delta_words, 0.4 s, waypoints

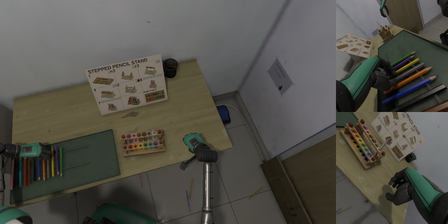R 115 1037 316, 10 99 7, -50 -1 87, 24, tips 15 27 124, 21 66 125, 4 66 126, -13 67 122, -28 69 110. L -641 1152 287, 22 98 -3, -95 20 -25, 8, tips 15 -36 124, 23 -58 125, 6 -58 125, -10 -40 66, -22 -39 60. Base. Camera 1937, 1 90 44, 100 -1 0

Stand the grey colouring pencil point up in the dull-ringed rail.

R right 0 open 1t500500500i500500500r500499500l500500500 L left 1 down 13 tipaway 0 open 4t500503500i500498500m500498500r500500500l501500500
